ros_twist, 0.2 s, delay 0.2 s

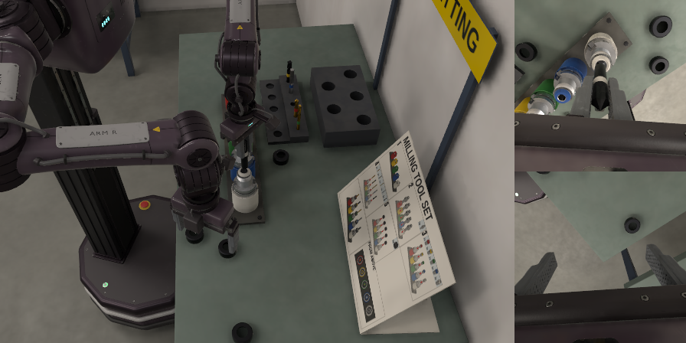R 454 -359 311, -1 0 -100, 98 -20 -1, 110. L 446 -57 240, 1 0 -100, -44 -90 0, 17. Base. Camera 696 -850 1174, -17 61 -78, 97 25 -1

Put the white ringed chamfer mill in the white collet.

right_twist: {linear: {x: 0.000, y: 0.000, z: 0.000}, angular: {x: 0.00, y: 0.00, z: 0.00}}
right_gripper: {position: 0.110}
left_twist: {linear: {x: -0.005, y: 0.001, z: -0.043}, angular: {x: 0.00, y: 0.00, z: 0.00}}
left_gripper: {position: 0.000}
cmd_vel: {linear: {x: 0.000, y: 0.000}, angular: {z: 0.00}}
